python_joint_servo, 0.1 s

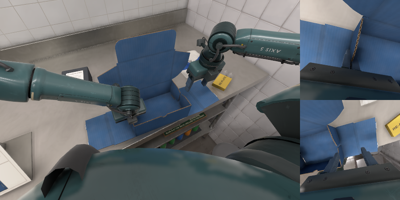R joints 71 82 -78 122 -101 80 -137, 380 -356 117, 14 -1 -99, -3 -100 0, 67. L joints 94 -6 -122 93 -110 62 -72, 412 -78 18, 34 -1 -94, -2 -100 0, 2. Torso joints 487. Base. Head -24 51. Camera 97 -31 509, 57 -26 -78, -41 -91 0
right.servo_j([1.239, 1.429, -1.358, 2.135, -1.770, 1.398, -2.396])
right.gripper.move(0.067)
left.servo_j([1.638, -0.111, -2.125, 1.627, -1.922, 1.082, -1.254])
left.gripper.move(0.002)
torso.move(0.487)
base.move(0.000, 0.000, 0.000)
head.move(-0.422, 0.893)

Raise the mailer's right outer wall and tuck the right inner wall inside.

right.servo_j([1.203, 1.472, -1.360, 1.966, -1.692, 1.348, -2.610])
right.gripper.move(0.056)
left.servo_j([1.623, -0.120, -2.140, 1.614, -1.935, 1.077, -1.247])
left.gripper.move(0.000)
